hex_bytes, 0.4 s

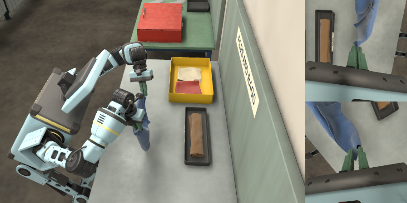R -90 987 962, 24 96 14, 91 -17 -37, 12. L -66 978 1194, 14 91 -38, -95 23 20, 2. Base. Camera 1276, -2 65 76, 100 3 0

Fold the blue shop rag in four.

7EB80183892589F757B5776479F62895C59C7D3FE6800800800
